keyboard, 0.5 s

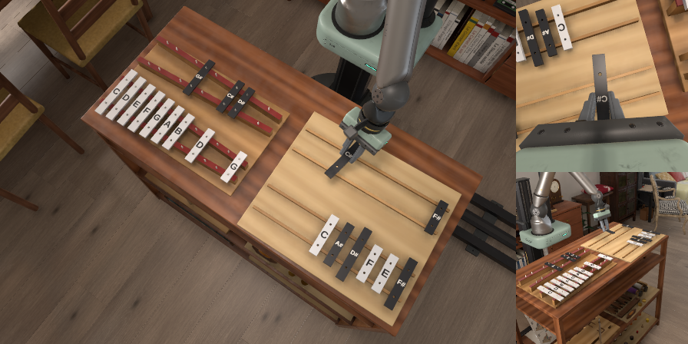R 210 988 396, -24 94 -25, -70 1 71, 22. Base. Camera 1942, -2 94 33, 100 2 0

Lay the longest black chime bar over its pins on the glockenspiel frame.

> a102 w67 q3 x9
